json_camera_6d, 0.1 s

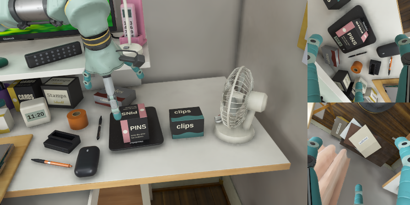R 98 182 144, 7 86 51, -12 -50 86, 142, tips 0 -82 147, 71 41 147, -71 41 147. L -100 -31 638, 12 65 75, 16 74 -66, 142, tips 0 82 147, 71 -41 147, -71 -41 146. Camera 503, -7 -86 -51
{"right": {"position": [0.098, 0.182, 0.144], "rotation": [-0.991, 0.120, -0.066, -0.118, -0.497, 0.859], "gripper": 0.142, "thumb": [0.000, -0.082, 0.147], "index": [0.071, 0.041, 0.147], "middle": [-0.071, 0.041, 0.147]}, "left": {"position": [-0.100, -0.031, 0.638], "rotation": [0.980, -0.201, 0.014, 0.160, 0.735, -0.659], "gripper": 0.142, "thumb": [0.000, 0.082, 0.147], "index": [0.071, -0.041, 0.147], "middle": [-0.071, -0.041, 0.146]}}

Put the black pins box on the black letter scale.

{"done": true}
